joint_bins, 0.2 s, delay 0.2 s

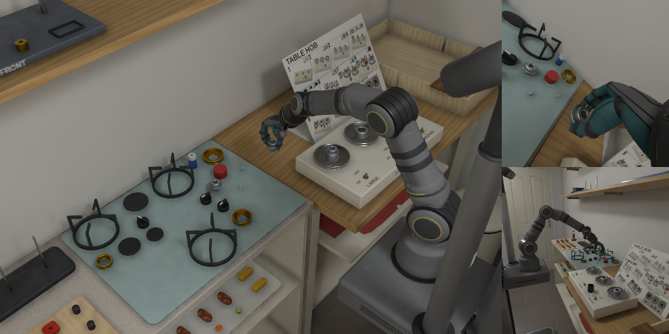R joints -11 26 -21 99 30 21 -26, 585 -36 143, 2 1 -100, 100 -6 2, 32, tips 13 15 105, 18 60 105, 3 60 106. Torso joints 584. Base. Camera -249 889 1159, 53 -53 -66, -72 -69 -3

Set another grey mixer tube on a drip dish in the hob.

160 125 139 131 144 133 95 53 128 128 128 128 128 128 128 128 128 128 128 128 128
